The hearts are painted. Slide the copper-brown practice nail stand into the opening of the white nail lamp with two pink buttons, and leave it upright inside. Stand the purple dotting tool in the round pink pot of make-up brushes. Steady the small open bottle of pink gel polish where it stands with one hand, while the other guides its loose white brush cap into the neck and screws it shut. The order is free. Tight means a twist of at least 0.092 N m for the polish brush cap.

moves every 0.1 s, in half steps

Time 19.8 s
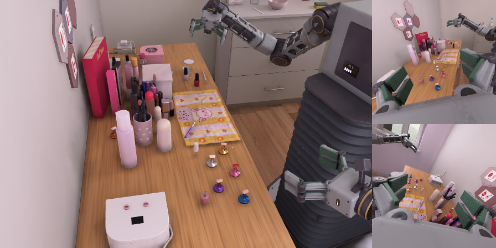C537 R522624556484515402403481513112e618664608 L571634386444514582581488557112e687671371

R502496499500500500460 L502498499500500500460
R501500491503498503460 L493508503498498501460
R499508477508492505460 L480524510498496501460
R497516460516486509460 L465542516498492501460
R497522448520482512460 L452558521496488501468
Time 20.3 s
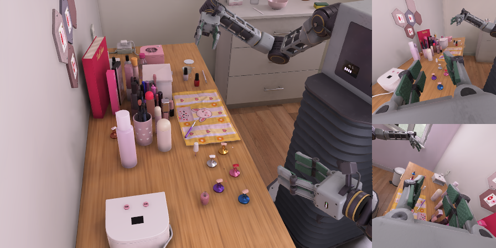C537 R521627550490523403403476504052e615662610 L564641389441515579579489561051e686673372

R496526441523482515470 L444568526494486502500
R495526438525480514500 L440572528494486500500
R496526435527478513500 L440574528492486501500
R496528435525478516500 L439574526493486503500
R494528436525480516500 L437574527494484502500
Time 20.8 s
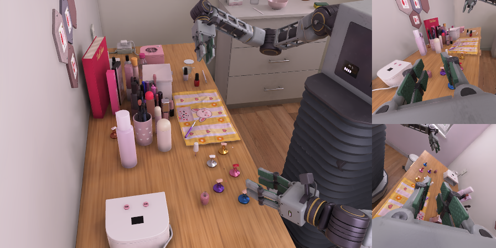C537 R519635532505544411409465477026e604653612 L547662396431519570571494571042e681678380

R494526436525480516500 L438574528494484500500
R493526438525480514500 L442572527494484500500
R495526442525482514500 L443570524494486502500
R495524442523482515500e443494464 L445566524494486502500
R495524438524480517500e439506449 L449562522494486500500
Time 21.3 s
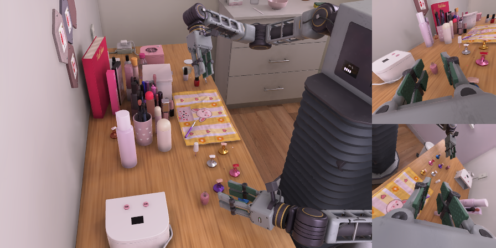C537 R517643516514565425421462452026e589645609 L531682403423521560561498579042e674683389

R494526434525480516500e437504443 L458552519494490500500
R494526436525480516500 L470536512496492501500
R494526436525480516500 L483520507498494501500
R494524436525478516500 L494506502
R494526436525478516500
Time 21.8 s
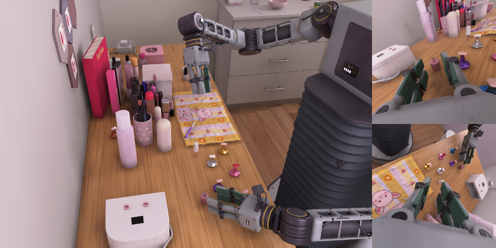C537 R515652498517583447439466428026e573645593 L524689406420522555557500582042e669684393

R494526436525480516500
R492526436525480514500
R492526436525480514500
R493530438524480517500
R495532442524478517500e467480438
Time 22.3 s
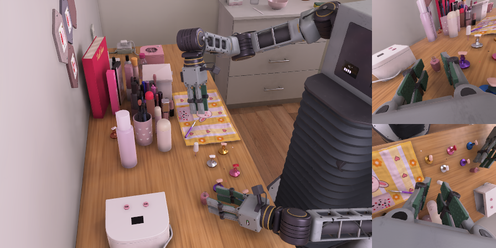C537 R512661481513595471459479411026e562642575 L524689405420522555557500582042e670684393

R495536444525478516500e467466444
R495540448525480516500e471468443
R494544453523480515500
R495542459520482514500
R496534467518486512500
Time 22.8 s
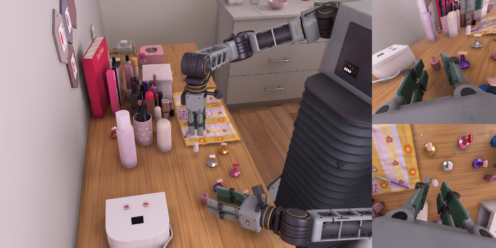C537 R510672468503600495479496402026e555636559 L524689405420522555557500582042e670684393

R498524479512490508500
R501514487507492506500
hold
hold
hold
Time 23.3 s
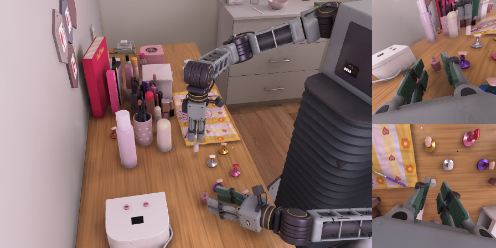C537 R510675465500600500484500401026e554636554 L524689405420522555557500582042e670684393

hold
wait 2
R503496501 L503494501
hold
R503496503 L503494501
hold
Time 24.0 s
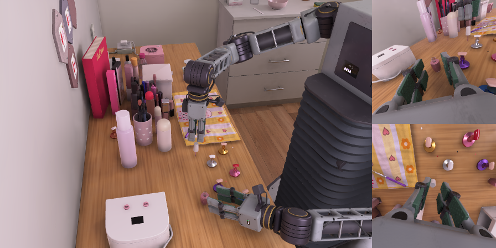C537 R510675465500600500483500401026e555636554 L525689405420522555557500582042e670684393

hold
R501514502 L487506511
R500530504 L474514521
R498534507 L471512524
R500526504 L474508521
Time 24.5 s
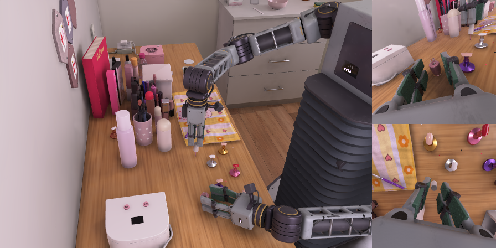C537 R510682466500600500483500401026e555638555 L519691409420522555557500582042e666684395

R503520501 L479506517
R503518501 L484504515
R503510501 L492500507
R502502499
hold
hold
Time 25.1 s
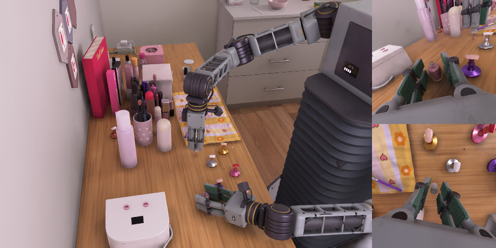C537 R510685466500600500484500401026e556639556 L516693411420522555557500582042e662684397

R503496501500500500482 L503496501500500500477
hold
hold
hold
hold
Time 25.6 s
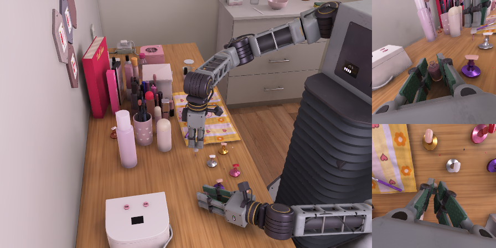C537 R510685466500600500484500401012e556639556 L516693412420522555557500582024e662684397

R501498502500500500495
L500496500500500500494
hold
hold
L503498501
R502494499
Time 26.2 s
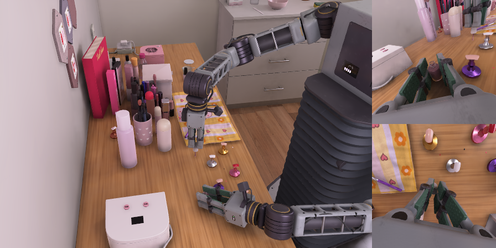C537 R510685466500600500484500401012e556639556 L516693411420522555557500582024e662684397

R502476499
R504452499
R503430492
R504422477
R507440446e482458447
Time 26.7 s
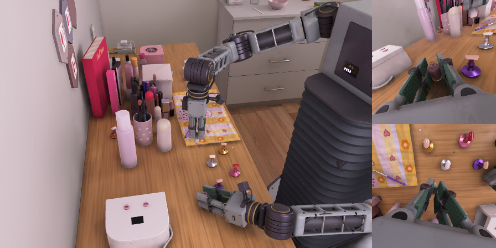C537 R510670462500600500483500401012e554634553 L516693412420522555557500582024e662684397

R509468417
R511486401
R512494399
R511496401
R511498401
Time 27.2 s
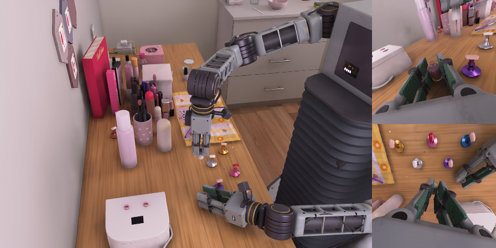C537 R513668436500600501483501401012e553626529 L516693411420522555557500582024e662684397

R511500401
R512498403
R511500418
R508504437
R503512464
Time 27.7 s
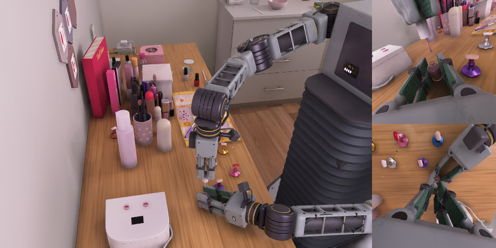C537 R515669413500600501484501401012e561619504 L516693411420522555557500582024e662684397

R501518487498500501500
R500514500
hold
hold
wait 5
R502500506 L501496502498500501510
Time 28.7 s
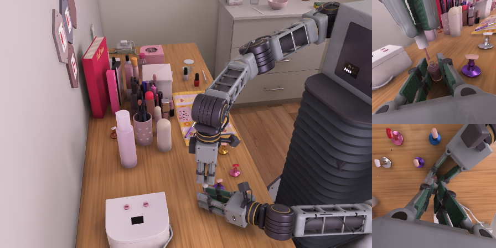C537 R515672412500600500483500401012e562619502 L516693411420522555557500582024e662684397

R503502507 L501498502498500501505
R503504507 L504500499500500500500
R504502505 L507502497
R504500505
L504500500
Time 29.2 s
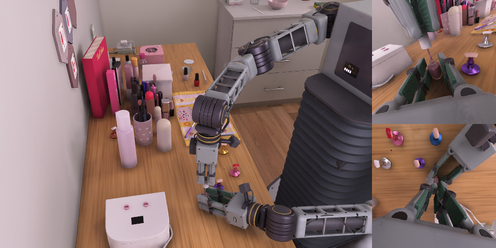C537 R515673413500600500483500401012e562621503 L517693411420522555557500582029e663684397

hold
hold
hold
hold
R503498501 L503500501500500500490
R502500499 L503500501499500498490
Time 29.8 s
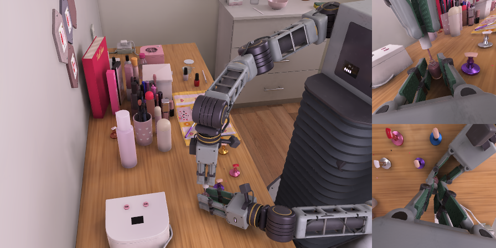C537 R515673413500600500483500401012e562621503 L517693411420522555557500582025e663684397

R502506499 L503500501499500498490
R501512502
R501518504
R501518504 L501500504
R503518503 L501500504498500501504
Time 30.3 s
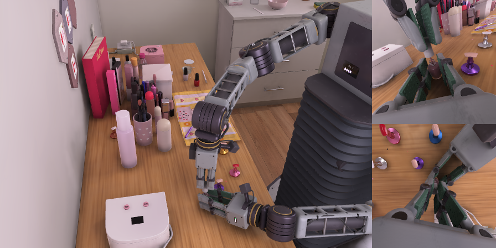C537 R515678413500600500483500401012e562622503 L517693411420522555557500582024e663684397

R503516501
R503512501
R501508504
R501508504
R501508504
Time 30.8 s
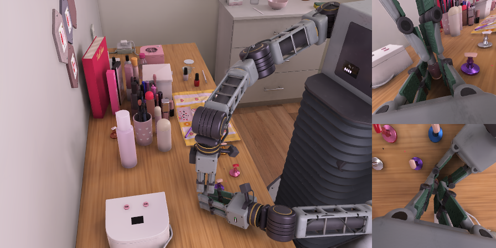C537 R515682413500600500483500401012e563623502 L517693411420522555557500582025e663684397

hold
hold
hold
hold
hold
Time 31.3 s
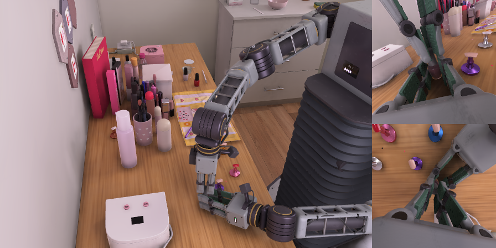C537 R515682413500600500483500401012e563624502 L517693410420522555557500582024e663684397

hold
hold
hold
R501494504500500500511
R501492504500498500500
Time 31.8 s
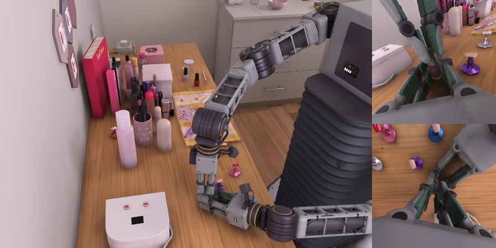C537 R515682413500600500484500401019e563624502 L517693411420522555557500582024e663684397

R501494502500480500500e507500491
R501496502500460500500
R503498503500438500500e499482496
R503496503500422500500e493462503
R501496504500416500500
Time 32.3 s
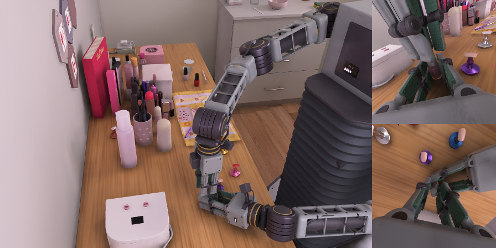C537 R515682413499600500535501406023e562620503 L517693411420522555557500582024e663684397

R501496504500418500500
R501496504499432498500
R501496504497448499500
R501498504498470501500
R501498504500488500500
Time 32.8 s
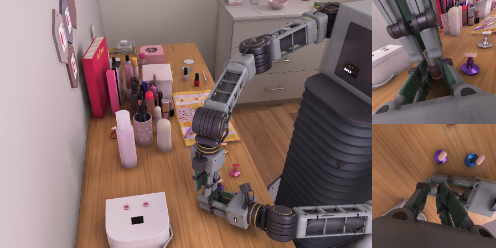C537 R515682413500600500575500434023e561618504 L517693411420522555557500582024e663684397

hold
hold
R503498503500502500484
hold
hold
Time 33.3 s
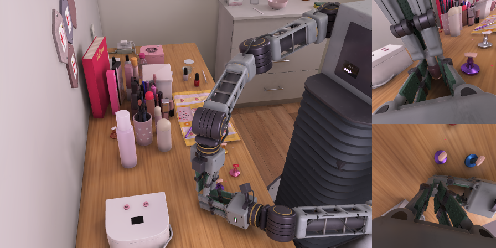C537 R515682413500600500575500433012e561618503 L517693411420522555557500582024e663685397

R501496502
hold
hold
hold
hold
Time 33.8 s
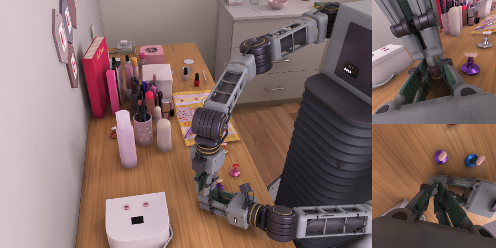C537 R515682413500600500575500433011e561618503 L517693411420522555557500582024e663684397

R503496503498502501500
R503496503500522500500
R501496504500544500500
R501496502500564500500
R501496502500576500500
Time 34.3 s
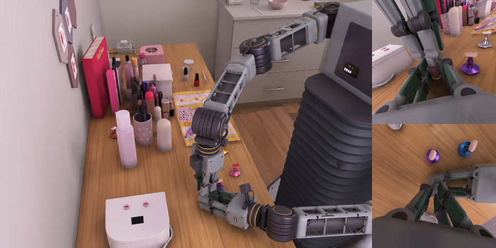C537 R515682413500600500545500411011e561619503 L517693411419522555557500582024e663685397

R501496504500580500500
R501496504501580502500
R501496504501580502500
R501496504500580500500
R501496504500580500500
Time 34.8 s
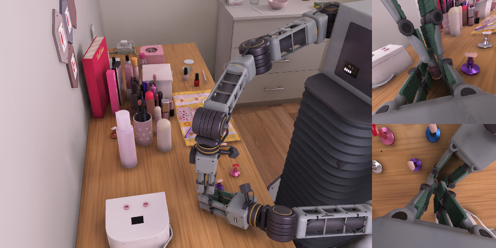C537 R515682413500600500472500404011e561619504 L517693411420522555557500582024e663685397

R501496504502580499500
R501496504502580499500
R501496504500580500500
R501496504500580500500e507510491
R501496504502582499500
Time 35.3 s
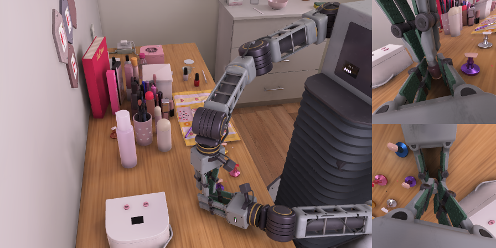C537 R515682413500600500414500450011e561621504 L517693411420522555557500582024e663684397

R501496504502584499500
R501496504500584500500
R501496504500582500500
R501496504502582499500
R501496502502584499500
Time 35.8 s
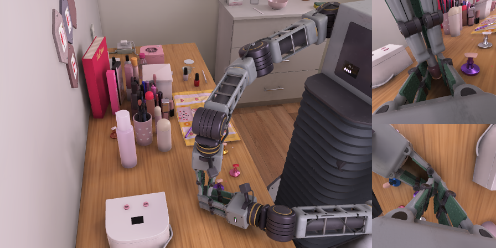C537 R515682413500600500403500526011e562622503 L517693411420522555557499582024e663684397

R501496502502584499500
R501496504500584500500
R501496504500584500500
R501496504502584499500
R501496504502584499500
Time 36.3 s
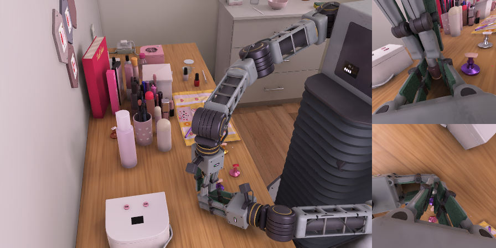C537 R515682413500600500450500587011e562623503 L517693411420522555557499582024e663684397

R503496503500582500500e506508489
R501496504500582500500
R501496504502584499500
R501496504502584499500
R501496504500584500500
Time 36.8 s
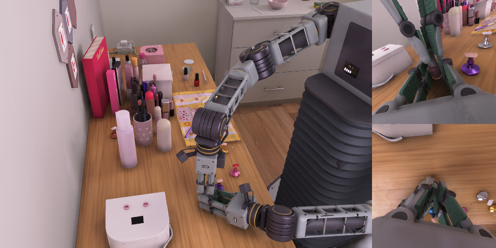C537 R515682413500600500526500596011e563625503 L517693411420522555557499582024e663684397

R501496504500584500500
R501496504502582499500
R501496502502582499500
R501496504502584499500
R501496504500584500500e508506488
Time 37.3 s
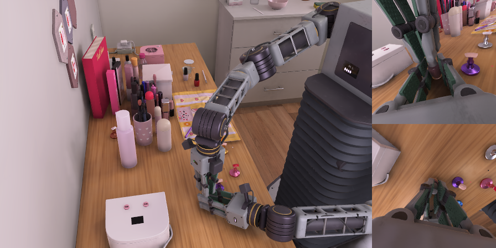C537 R515683413499600500587501550011e564626502 L517693411420522555557499582024e663684397

R501496504500582500500
R501496504499572498500
R501496504501558497500
R501494504502534499500
hold
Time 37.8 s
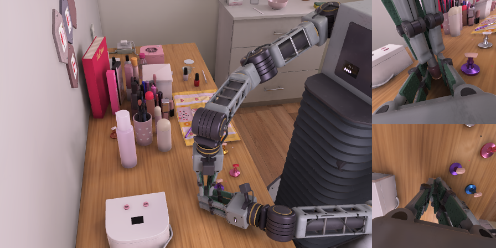C537 R515683413500600500600500501011e565628502 L517693411420522555557499582024e663684397

R501494504500502500500
hold
hold
R501492502500500500511
R501492502500496500500
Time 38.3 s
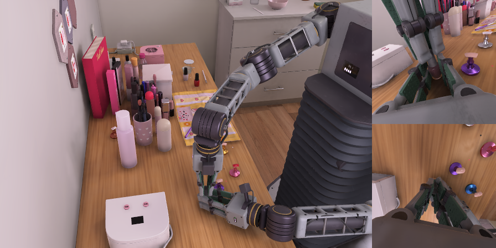C537 R515682413500600500600500501015e565628502 L517693411420522555557500582024e663684397

R501492504500476500500
R503496503502452499500
R503496503500432500500e494478496
R504496500500418500500e491464504 L501500502
R501498504500416500500e490458502
